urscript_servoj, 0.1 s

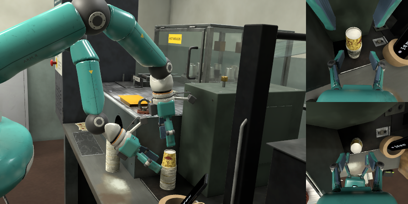R joints -11 55 75 -31 49 40, 624 -111 171, 16 -3 -99, -17 -98 0, 63. L joints -27 72 102 -155 47 153, 592 -107 89, 78 -27 -56, -32 -95 1, 70. Torso joints 470. Camera 197 -901 486, 41 89 -21, 91 -41 6
servoj([-0.1925, 0.9549, 1.3134, -0.5459, 0.8522, 0.6972]) # right
rq_move(88) # right
servoj([-0.4732, 1.2607, 1.7839, -2.7133, 0.8135, 2.6760]) # left
rq_move(70) # left
set_torso([0.470])

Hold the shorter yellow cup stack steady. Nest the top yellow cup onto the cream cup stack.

servoj([-0.1830, 0.9867, 1.3007, -0.5564, 0.8288, 0.7018]) # right
servoj([-0.4709, 1.2780, 1.7734, -2.7115, 0.8432, 2.6794]) # left
